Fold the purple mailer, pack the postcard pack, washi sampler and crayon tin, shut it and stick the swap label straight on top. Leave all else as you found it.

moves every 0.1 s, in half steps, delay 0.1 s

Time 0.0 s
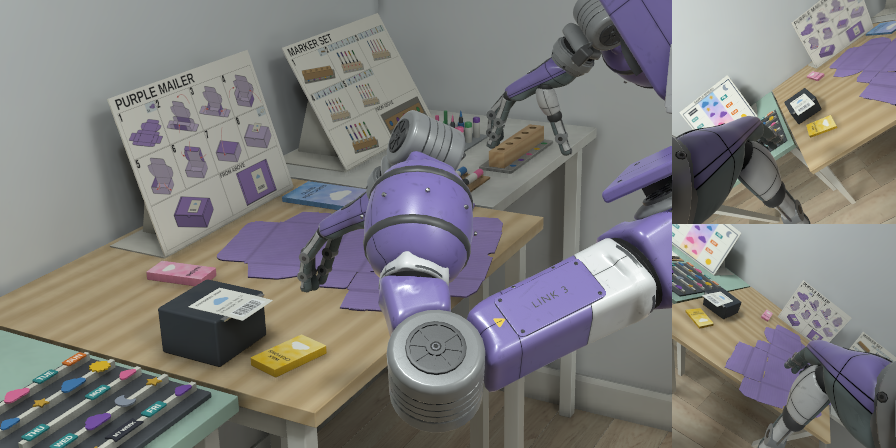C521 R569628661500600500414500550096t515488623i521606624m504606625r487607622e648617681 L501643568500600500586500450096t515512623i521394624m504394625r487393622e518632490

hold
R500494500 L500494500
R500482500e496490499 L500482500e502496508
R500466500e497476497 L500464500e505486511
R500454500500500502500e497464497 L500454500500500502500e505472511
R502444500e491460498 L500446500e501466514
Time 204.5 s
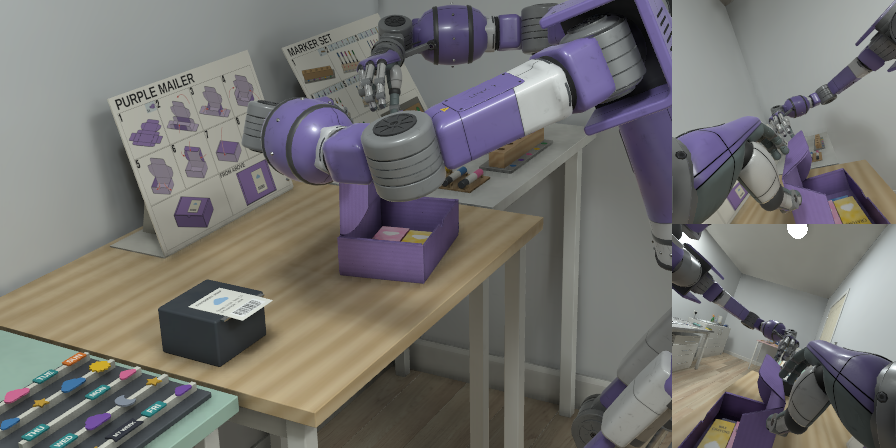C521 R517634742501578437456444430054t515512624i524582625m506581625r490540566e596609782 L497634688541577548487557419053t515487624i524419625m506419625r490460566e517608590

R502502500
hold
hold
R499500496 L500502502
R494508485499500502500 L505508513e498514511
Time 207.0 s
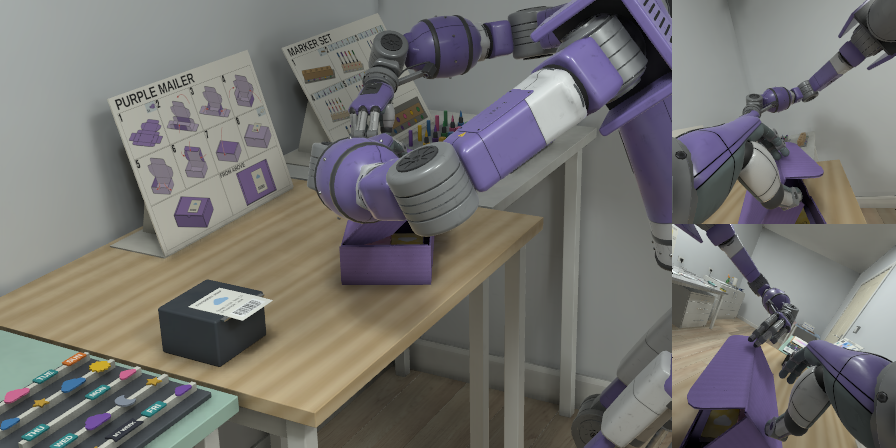C521 R509651721500594465459468415057t515510624i524582625m506581625r490540566e587610778 L522650686549575545492554416049t517485624i523422625m507419625r490460561e525616580

R435566443526504490500t500501500 L500500502500502500500t499501500m500499500r500500501
R451574448523502493500t500499500e432506438 Lr500500502
R465576455519502495500t500499500e448510445 L500500502500500500500t498501500i500499500r500500502
R484570469e475520463 Lt498498500i500501500m500501501r500500502
R504558483
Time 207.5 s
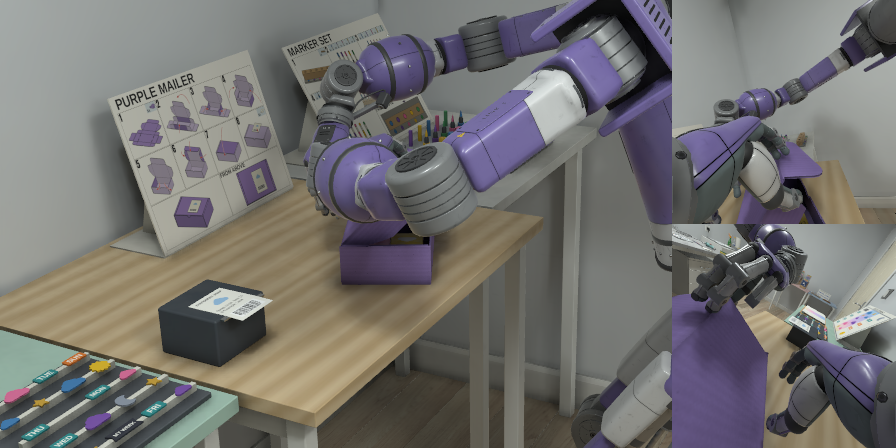C521 R493668708510599487455493411054t515512624i524582625m507581625r490540566e565611761 L522649686549575544492554416053t517487624i524420625m507418625r490459562e525616581

R519538492 Lt499498500r500501502
R524518490500500500500
R519508493t505499500
Rt508499501 Lt497499500
Rt511500501
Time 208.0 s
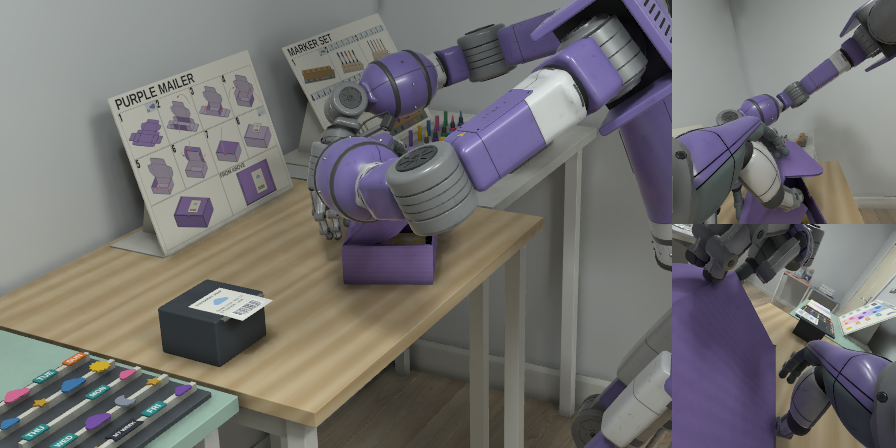C521 R495675705509599489455495411054t508512624i524582625m507581625r490540566e565614760 L522649686549575544492554416052t517487625i524421625m507417626r490460564e525616581

R508506498t512500501
Rt513500501 L498504500500498498500
Rt514500501 L503504497497490488500r500500501
Rt514500501 L508506492493482477500
Rt514501500 L510506489491480471500t499499500
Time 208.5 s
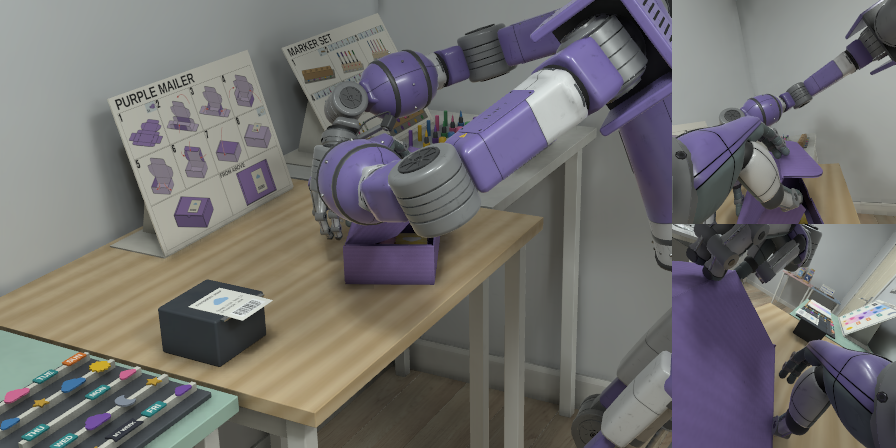C521 R495675705509599489455495411055t512511624i524582625m507581625r490540566e565614760 L523649686552572546499554416052t515487625i524421625m508416626r490460565e526616580

L509506488493480469500e523508476
Rt511502500 L510506489493480469500t500502500i500498500r500500501e524512478
L508508492492482467500t500502500e521512483
Rt507502500 L508508492494486465500i500498500m497505499e520518489
R501502496t506502500 L507508494494488465500e519522493
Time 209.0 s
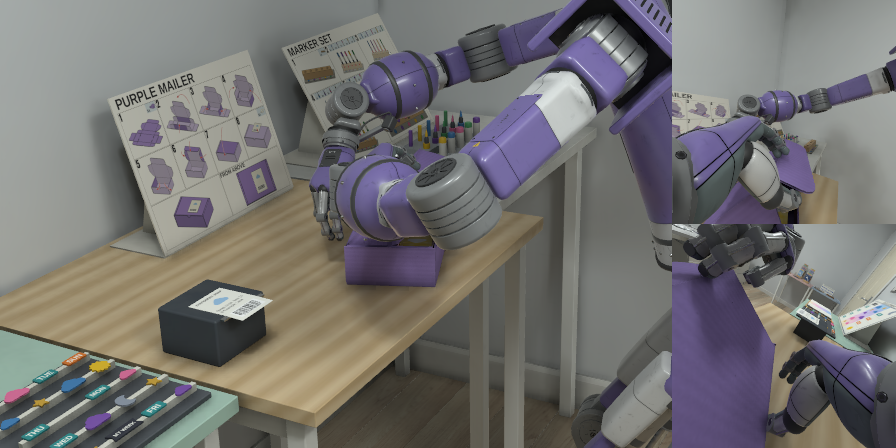C521 R496676705509599489455495411055t519511624i524582625m507581625r490540566e566614760 L527649684563560550526545415054t515487625i524420625m509415626r490460566e531619574

R489500496t504502500 L505510497496490464500m497506499e518524498
R476496495500498500500t502503500 L503510497498492464500m496506499e517526502
R477498481500486500500t498502500 L504510499497494462500m496507499e519528502
R487502464500476500500t494500500 L507512503496492466500t502499500e521530503
R496504456500472500500t494499500 L512516518501488477500e526536504
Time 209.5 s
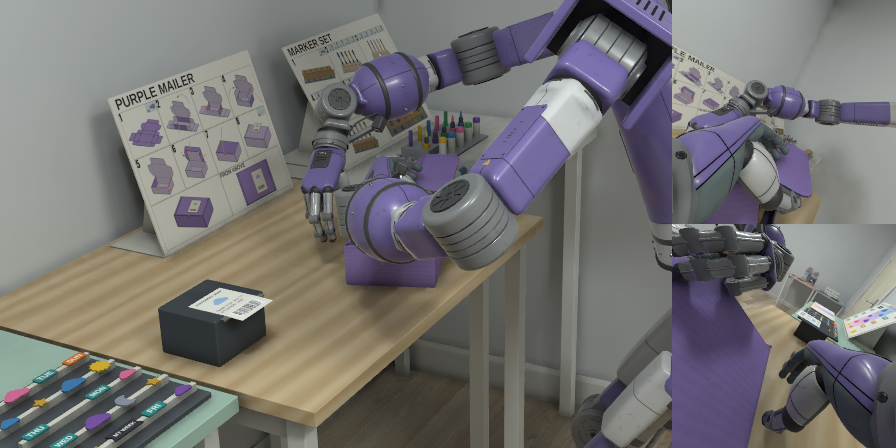C521 R492676702510599490461494408053t521514624i524582625m507581625r490540566e562614755 L530650684576535554546530416055t513490624i524419625m506419625r490460565e536626574

R501506459500474500500t495499500 L515518529504484491500t503497500r500500501e527540508
R508508473500482500500 L511512522t503496500e520526506
R516504488t499499500 L504506509m501499500e509510502
R514502497 Lt502495500m501497501r500500502e502502501
Lm502496501
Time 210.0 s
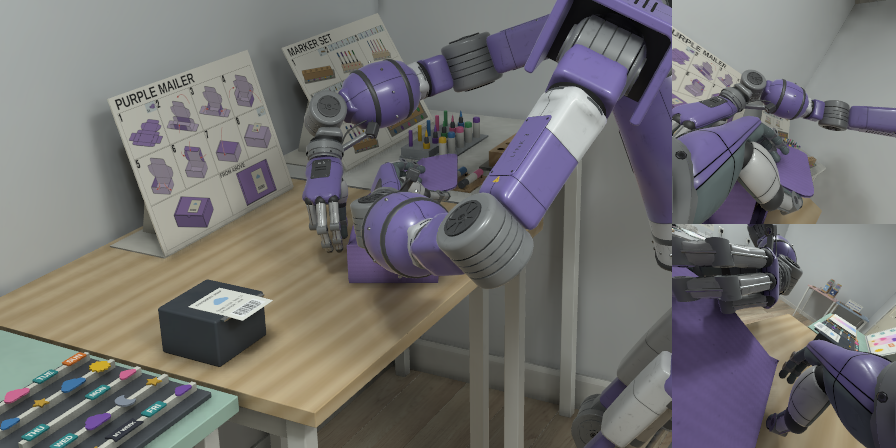C521 R494677694512599492477494403054t515513624i524582625m507581625r490540566e557615748 L532652688574530560554528420054t515490624i524419625m505422625r490460565e541633575

Lt502494500
L500502500501498498500m501499500
hold
Lr500501501
Lt501498500i500497500m500497500
L502504500t501504500i500491500m500491500
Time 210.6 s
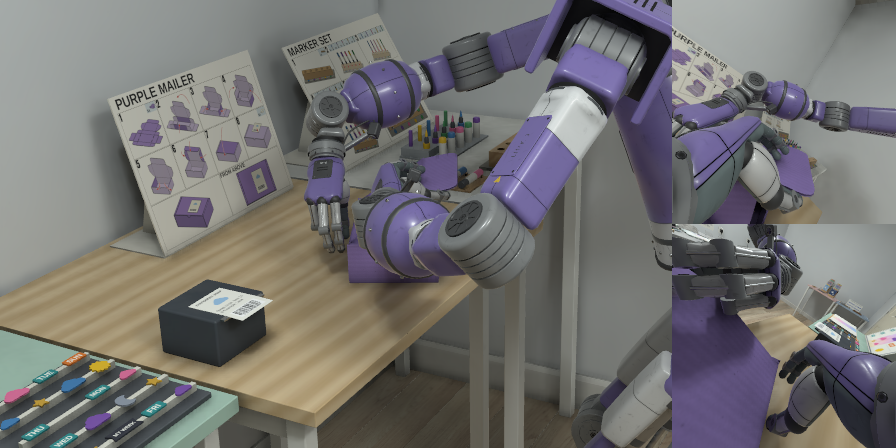C521 R494677694512599491477494403054t515512624i524582625m507581625r490540566e557615748 L532652688574529561554528421055t515489625i524419625m506419626r490459566e541633575

L503504497t501509500i500489500m500488500
L503504497t501510500i500492500r499501501e510510500
L503502495t502509500e512512499
L505502495m500499500
L505502495t500501500r500500499
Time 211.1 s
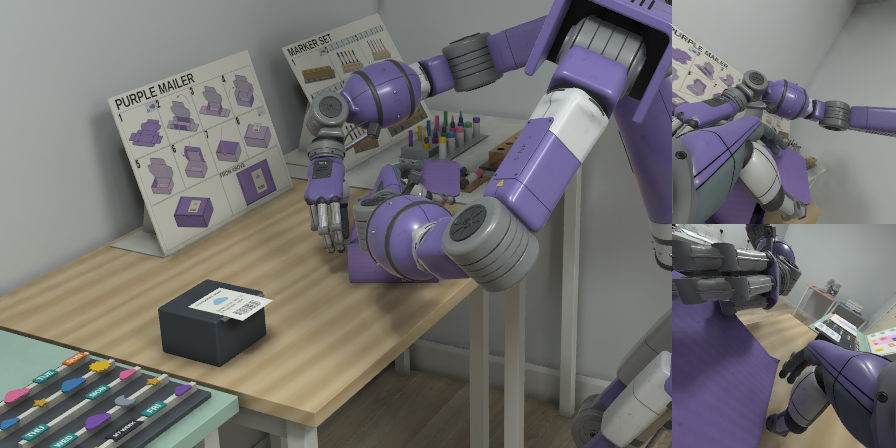C521 R494677694512599491477494403054t515512624i524582625m507581625r490540566e557616748 L532652688574529561554528421076t516499625i524408626m506407626r490460567e543634575

L503502495500500500500t499498500
L503502495t498498500
L503502497
L503502497r501499500
hold
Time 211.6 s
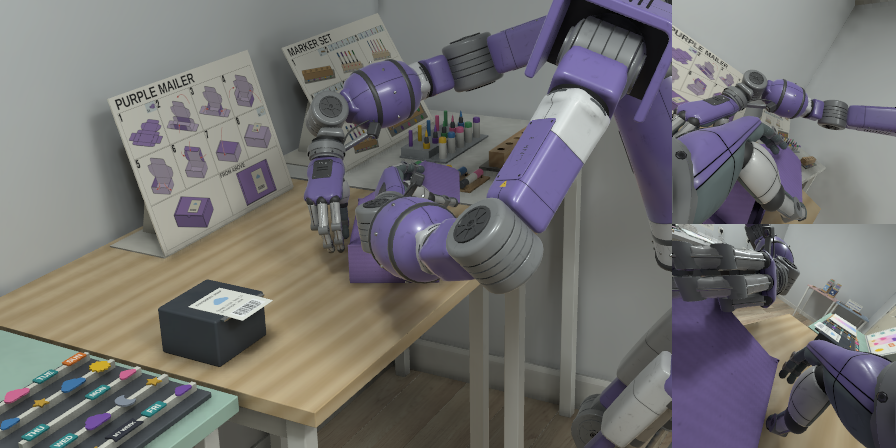C521 R494677694512599491477494403054t515512624i524582625m507581625r490540566e557616748 L533653686574529561554528421078t515500625i524407626m506406626r489460566e544634574

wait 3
L502502500
hold
Lr500501500
L502500500
hold
Lr499500500
R502500500 Lt500498500i500502500m500502500
R508500500500496500500 L503500503500500498500t500492500i500508500m500508500
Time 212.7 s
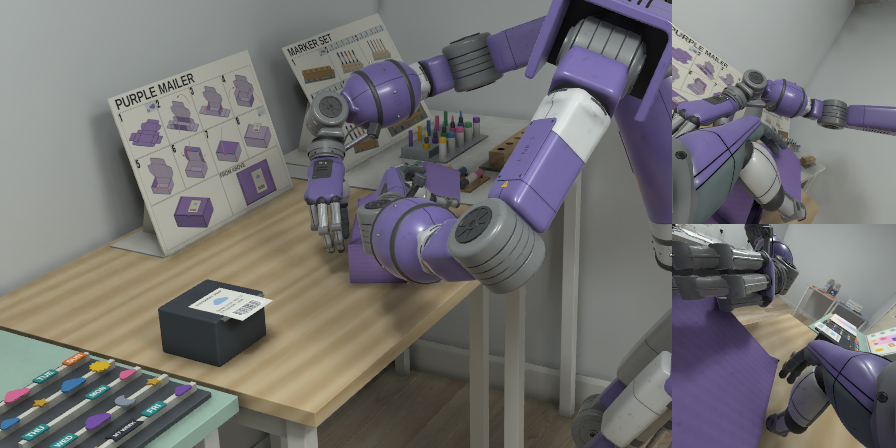C521 R494677694512599491477494403054t515512624i524582625m507581625r490540566e557616748 L534653686574529561554528421078t515500625i524407626m506406626r490460566e544634573

R515502501500494500500 L504498507501498494500t500489500i500511500m500512500
L504496509501498494500t500496500i500501500m500502500
R504500501500498500500 L504496509499498494500t501482499i499508500m500508499r501499499
L504498507499496494500t502466493i498517498m500516496r501500497e509510504
L504498507501496494500t504456487i498524496m499523494r500500497e514516505
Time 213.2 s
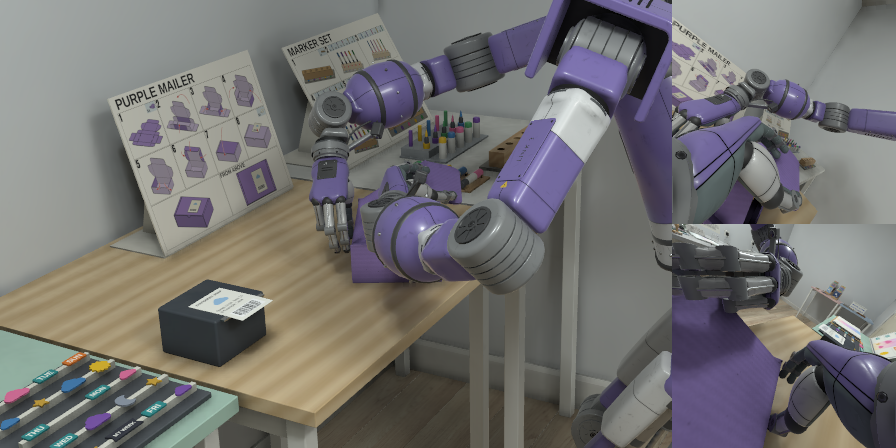C521 R496677694512599492479494402054t515512624i524582625m507581625r490540566e558616750 L535652687574527562556525421057t515488625i524416626m506416625r490460565e544634574

L504500507t499512501i501496500m500496501r500500502
L502502508t498529506i502486502r500500503
L502502508
L502502508r500500503
Lt500503500i500499500
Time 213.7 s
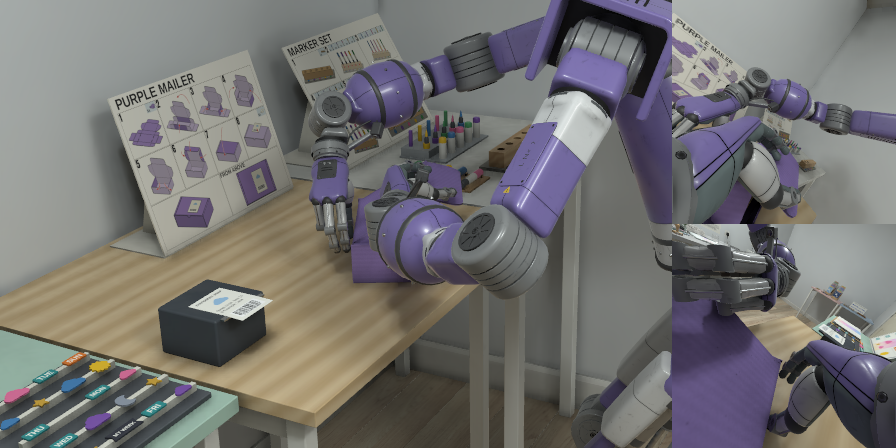C521 R496677694512599492480494402054t515512624i524582625m507581625r490540566e558616750 L535652689574525563558524422050t515485625i524420626m506420625r490460565e545637575

Lr500500503
hold
hold
Lr499500500
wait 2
R500498500
hold
Lr501501499
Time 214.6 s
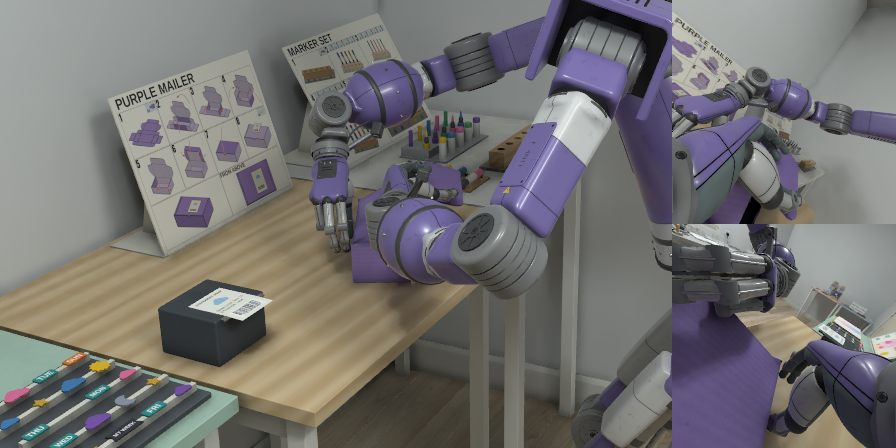C521 R496677694512599492480494402054t515512624i524582625m507581625r490540566e558616750 L535652690574525563558524422054t515488625i524419626m506419625r489460567e545637575

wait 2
L504504507501498514500r500500499
L507508513501496531500
L504510509502496536500
L501512504503498538500
L498514500503500538500r500500501
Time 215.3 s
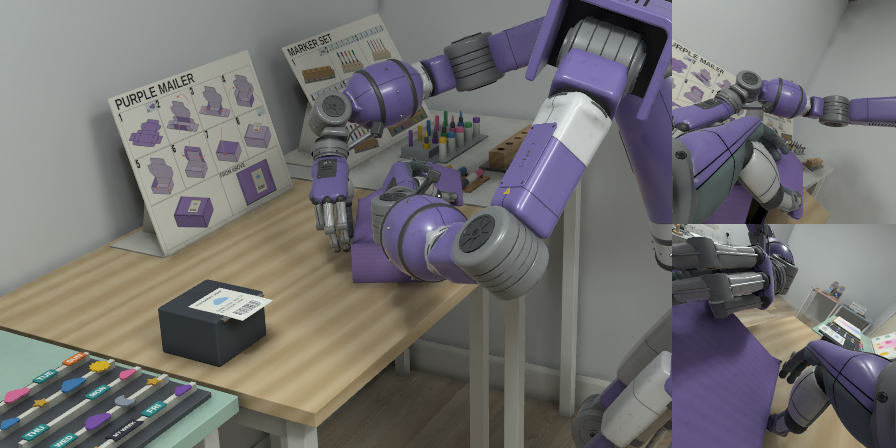C521 R496677694512599492480494402054t515512624i524582625m507581625r490540566e558616750 L536654691567537565554535424054t515488625i524419626m506419625r490460565e546637575

L498514500503500538500
L498514500503500538500
L498514499502500536500t498499500e503500497
L498514499502500536500e503498495
R500500500 L498514499503500538500t497499499
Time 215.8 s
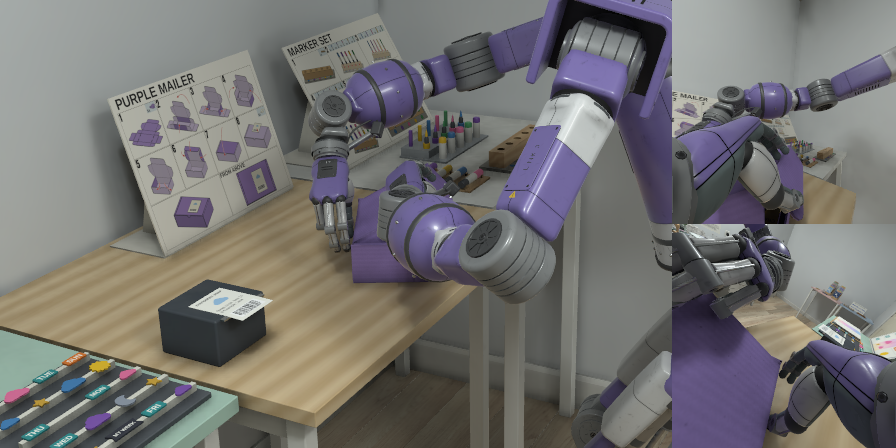C521 R496677694512599492480494402054t515512624i524582625m507581625r490540566e558616750 L535658692549557566538555425054t517488625i524419626m506419625r490460566e548638575

L500516500503500538500
L500518500503500538500t496500499
L502522500502500534500
L503524497501500529500t495500500
L501516498500500518500
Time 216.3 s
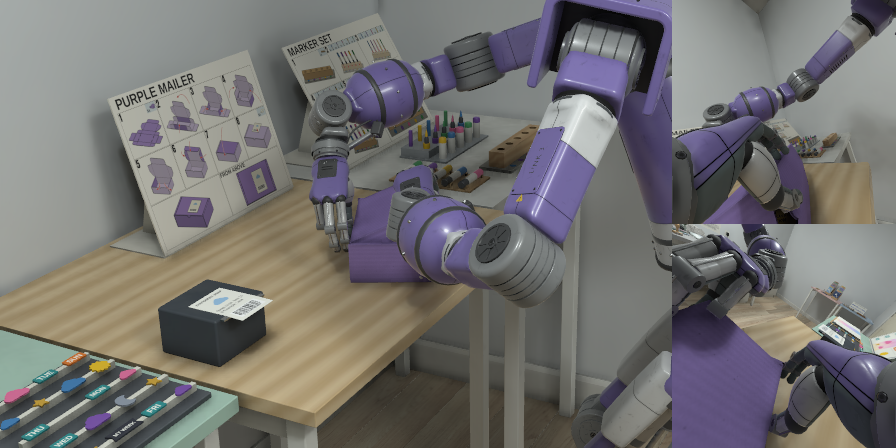C521 R496676694512599492480494402054t514512624i524581625m507581625r490540566e558616750 L534663691529568568518566427053t517487624i524419626m506419625r490460566e551640574

Lt494501500
Lt493501500
Rt502500500 Lt492502500
hold
L498498500500502498500t491502500
L498494500501502494500
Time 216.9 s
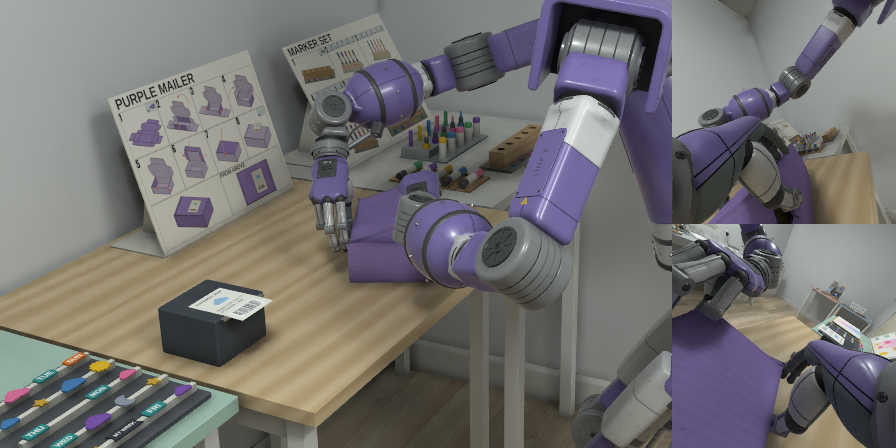C521 R496676694512599492479494402055t514512624i523581625m507581625r490540566e558616750 L535665691521570568511567427053t517487624i524419626m506418625r490460566e553640573

Ri501499500 L494488499500500490500
L490484500499500488500t493501499
L488482501499502486500
Rt502501500 L488482501498500484500
Rt503501500i502500500 L488482501498500484500
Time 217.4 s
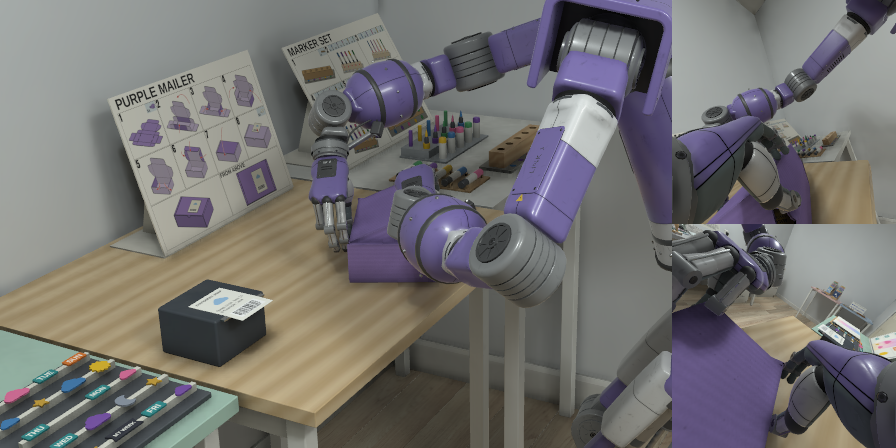C521 R496676694512599492479494402054t514512624i523581625m507581625r490540566e558616750 L534662691528568567517565426054t514488624i524419626m506419625r490460566e550639574

L490484500499500486500
L494490499t496501500
Lt497501500
L498500500500502498500
Lt498501499
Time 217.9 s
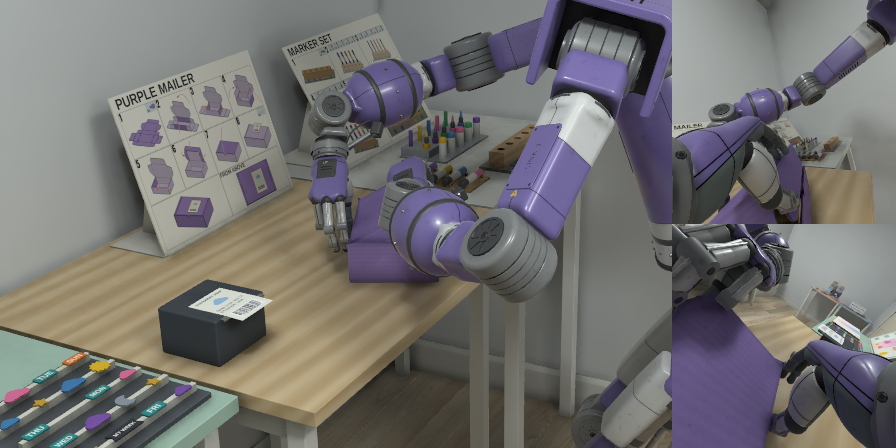C521 R496676694512599492479494402054t515512624i524581625m507581625r490540566e558616750 L533659691533566567523563426054t513488624i524419626m506419625r490460566e548637574

hold
Ri500499500 L500500500500500500500t498500500
L500502500502500508500t498500500
L501506498502500518500e503498497
L504510499501500520500t498500500
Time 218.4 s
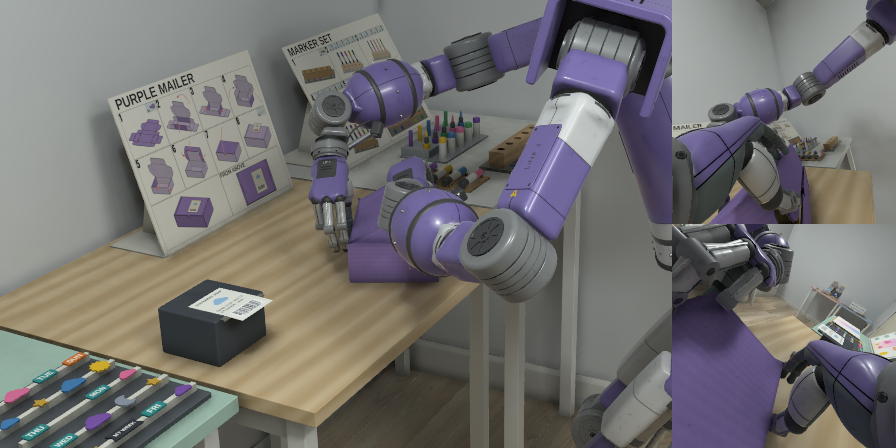C521 R496676694512599492479494402054t515512624i524581625m507581625r490540566e558616750 L532659691532567567522564426054t514488624i524419626m506419625r490460566e548638574

Rt501500500 L504512499500500518500
L504516499502502518500
L504516501502502516500
L506516501501500512500
L506514499500500510500
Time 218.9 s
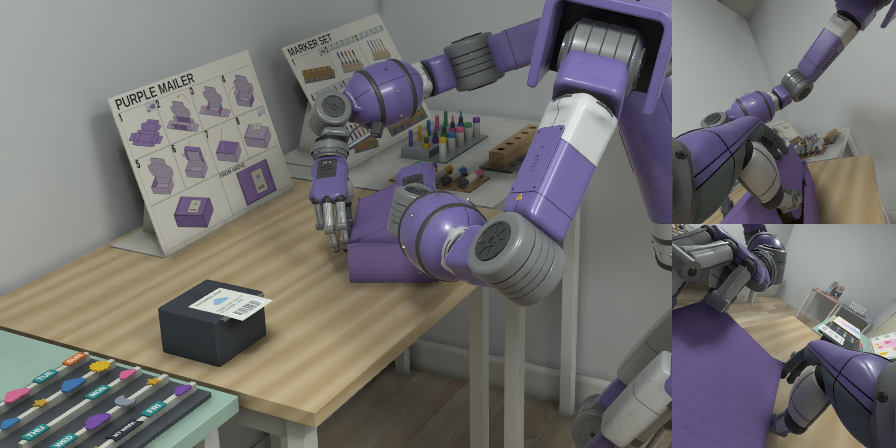C521 R496676694512599492479494402054t515512624i524581625m507581625r490540566e558616750 L534662691520570568510568427054t516487624i524419626m506418625r490460566e551639573

L504514499502500508500t496501500
L504512501501500506500
Ri501500500 L502508500
L500504500
hold
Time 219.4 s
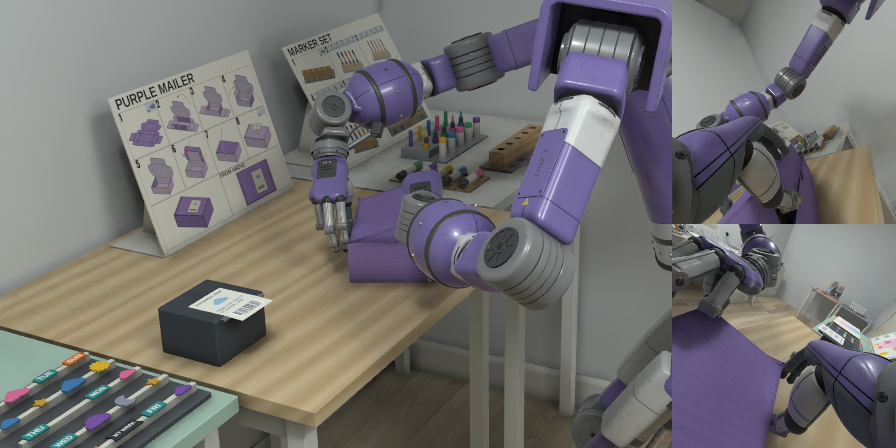C521 R496676694512599492479494402054t515512624i524581625m507581625r490540566e558616750 L535666691515571569506569428054t515488625i524419626m506418625r490460566e553640573

hold
L497500503491506490500
Rt502501500 L493498504480510478500
L490498502476510475500
L490498502474510475500t498499499
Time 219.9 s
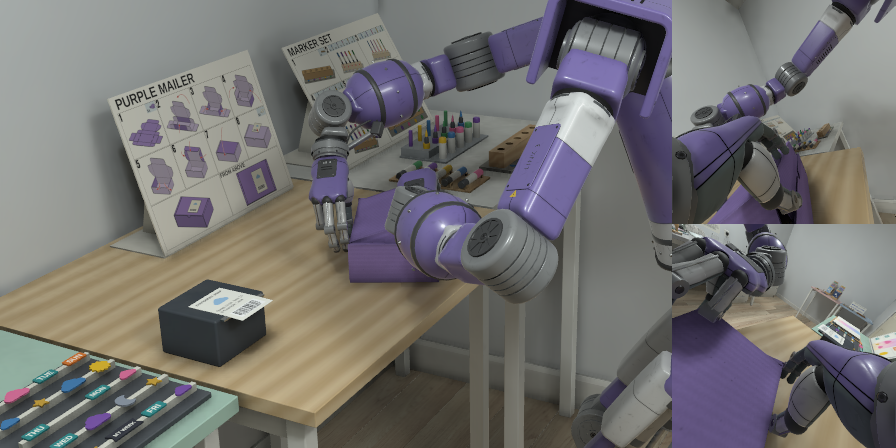C521 R496677694512599492479494402054t515512624i524581625m507581625r490540566e558616750 L534665691526575561509561422056t515489625i524419626m507417625r490460566e548638574

L490498502470510478500t500492500i499504500m500504500r500500499
Ri500501500 L490498502468512485500r500500497e444466524
L490498502467512498500t499492500
L492500502467512508500t498492499i500502499m499506499r500500497
L495502503464512513500t498490499r500500497
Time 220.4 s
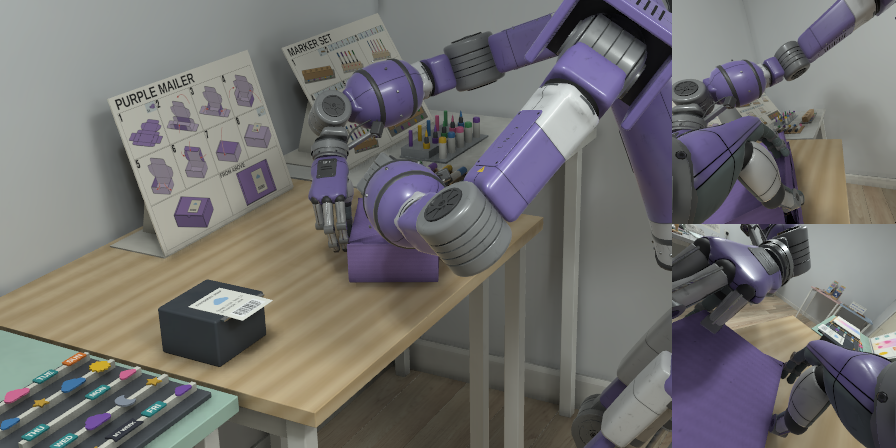C521 R496676694512599492479494402054t515512624i523581625m507581625r490540566e558616750 L533665691540583540508540409054t518488625i523422626m508416625r490460564e535630579

L495504503465508517500t497489499i500502500m499508500r500500497
L495508503465504517500t495493499i500501500r500500497
L495512503464498515500t494498499i500498500m499504500r500499498
L495516503468492512500t494501500m499501500
Ri502501500 L497520503476492510500t493506500i501497500r500501506
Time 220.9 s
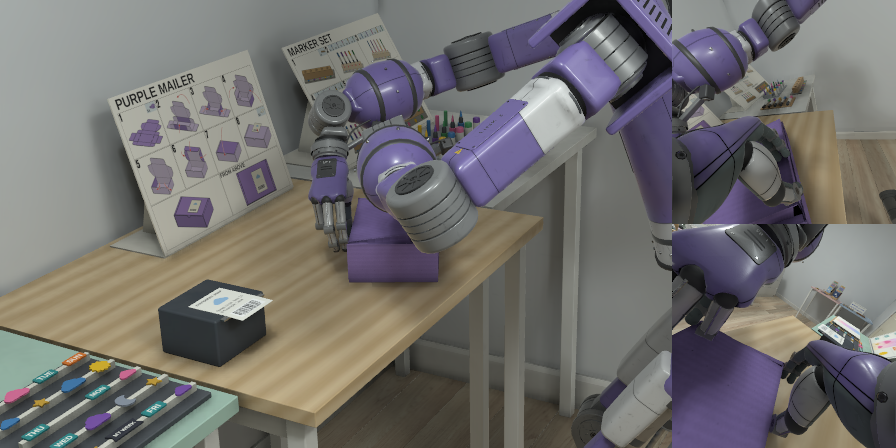C521 R496676695512599492479494402054t515512624i523581625m507581625r490540566e558616749 L533667691528596509501509400043t521481624i523423625m507422625r490459559e525625588

L498524500485496508500t493509501i501496501m500496501r500501506
L500526498t495507500i500497500m500496501r500500506
L501518498t499503500m500496501
Ri500499500 Lt501500500
L501508498498500499500t501499500m499495502
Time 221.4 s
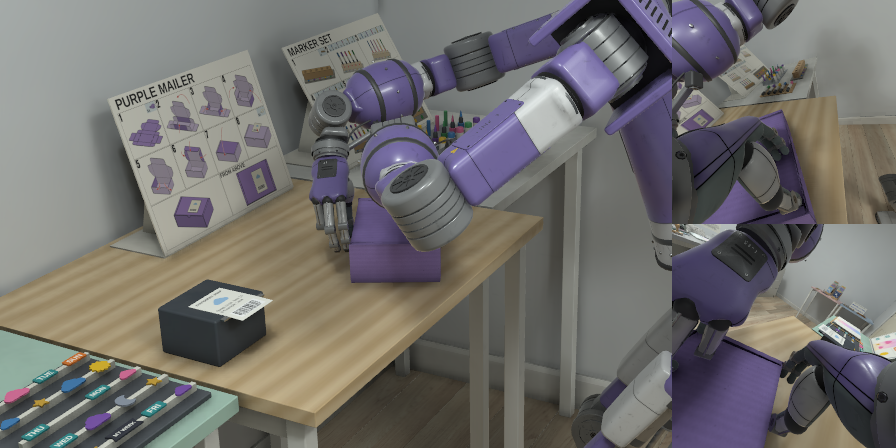C521 R496676694512599492480494402054t516513624i525582625m507581625r490540566e558616750 L532671691524597502504501400054t514489624i524419625m507421624r490460566e524626592

hold
R498498500t500503500i500497500m500497500 L500504498t500497500i500503500m499500502
R490480502t500509500i499491500m500492500 L496482493t501495500i500502500m500501501r500500499
R483460506t500512500i499488500m500488500 L486458485500498500500t501481497i500509499m500508499r500500497
R489438513t499511500i500488500m500488500 L464456459505494505500t503467492i499516498m500516496
R499430523t500506499i500496499m500497499 L445474433510492508500t500503500i500500501m500499500r500500501e519458426
R508444550503496503500t502523493i499488497m499490496r500500497e513466538 L436486423512492507500e530456419
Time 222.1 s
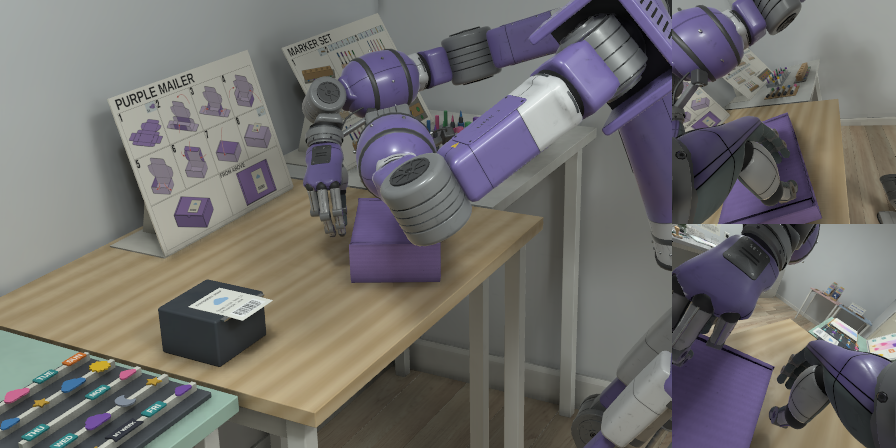C521 R494671695512599492480494402034t516522624i524571625m507571625r490540566e557612750 L530666688523597503505502400034t516475623i523426624m506426624r490460564e524622586

R512466575505494505500t500501500i500498500m500497500r500499500e523472544 L433488423512492507500i501492501m500492502
R513482589506494507500t500504499i500498500m500497500r500500499e529480545 L433490423512490507500t499507501
R516492595506492507500t501516494i499491497m500491497r500501498 L432492422510490508500
R517492597508492508500t500501500i500499500m500499500r500500501 L429492418511490510500
R517496597508492508500t501507498i499496499m500496499r500500499 L432492422512492509500
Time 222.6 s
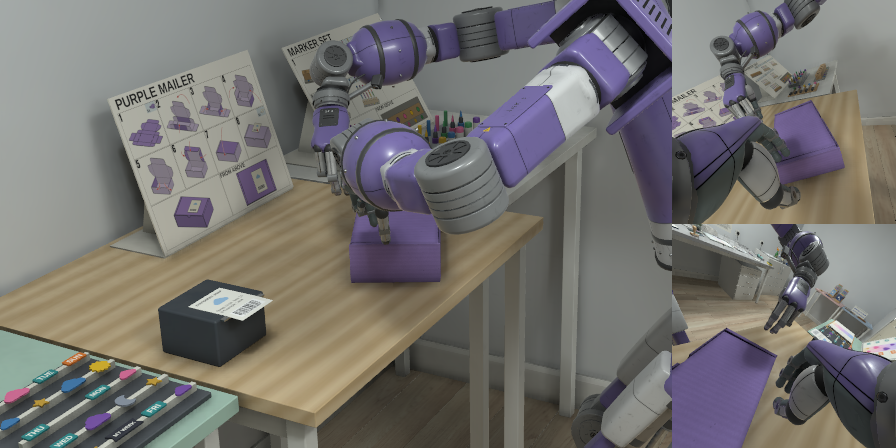C521 R497659716507600497485498401007t516539621i523561623m506561623r490540564e564605762 L509661665514598516514515402045t515483624i524423625m506423625r490460566e534610567

R517496597508492506500t499485505i501507503m500507503r500500502 L432492422512492509500
R516496593508492506500i501506502e525486529 L430492420512490509500
R509496555 L432492422511490510500
L432492422511492510500
L432492420512492509500
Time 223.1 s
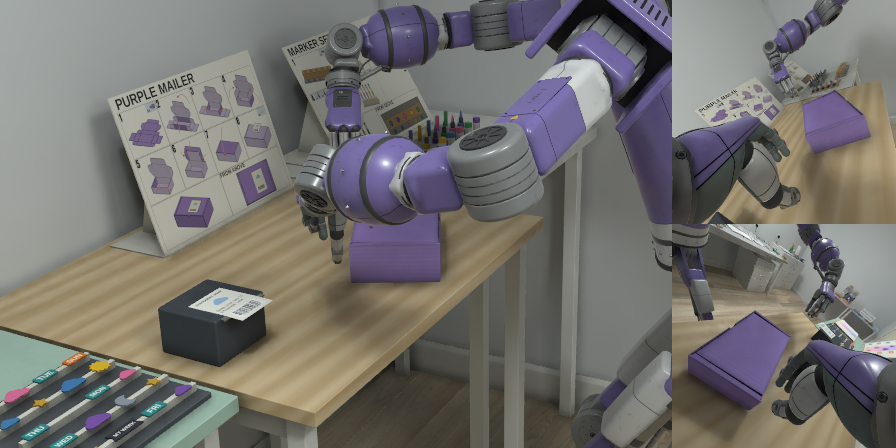C521 R501658739500600503491503400020t515530624i524565625m506565625r490540566e571603770 L490659644503596529521527406046t515484624i524423625m506423625r490460566e542604558

L432492422512492509500
L432490422511490510500e500500500
L435492423510490508500e493506506
L433494423512490507500e489516513
L436500429511492510500
